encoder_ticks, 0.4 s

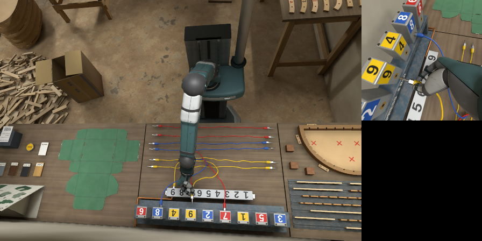R joints 11 38 104 11 101, 668 -87 156, 57 49 -66, 0 -80 -60, 1, tips 20 36 125, 21 58 126, 6 45 63. Torso joints 700. Base. Camera 755 30 1388, -37 -14 -92, -5 99 -14
2173,2478,3228,2173,3192,1,20,36,125,21,58,126,6,45,63,700,0,0,2048

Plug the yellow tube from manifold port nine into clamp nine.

2172,2494,3204,2179,3192,0,20,47,121,17,47,121,6,45,63,700,0,0,2048
